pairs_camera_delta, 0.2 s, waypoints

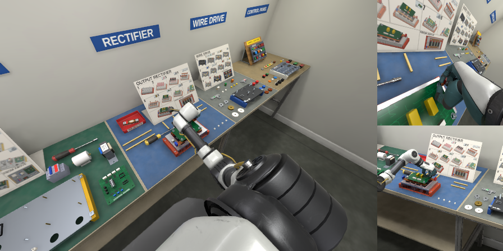R 16 -32 857, 2 60 80, 22 -78 58, 1, tips 17 35 107, 18 57 108, 7 44 69, -10 41 61, -22 40 56. Base. Head -40 48. Camera 699, 0 -67 -74

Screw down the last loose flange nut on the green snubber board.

position x=+0 y=+1 z=+0 rotation rx=-0.1 ry=+0.1 rz=-0.1 grip=+3 thumb thumb_x=+0 thumb_y=-3 thumb_z=+1 index index_x=+0 index_y=+2 index_z=+0 middle middle_x=+0 middle_y=+0 middle_z=-1 ring ring_x=+0 ring_y=+0 ring_z=+0 little little_x=+0 little_y=+0 little_z=+0 | base forward=+0 left=+0 turn_left=+0.0
